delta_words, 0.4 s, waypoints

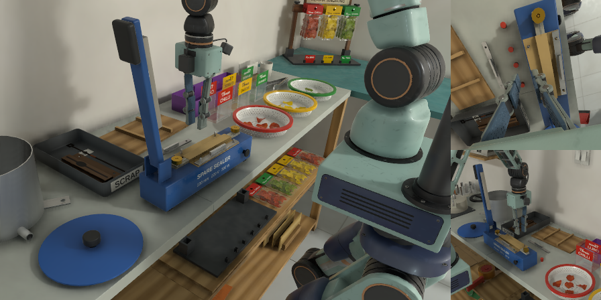R -45 391 855, 0 100 -1, 80 -1 -60, 26. Base. Camera 1307, 3 49 87, 100 -7 0

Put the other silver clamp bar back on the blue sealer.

R left 59 down 17 away 59 tipaway 0 B500500500
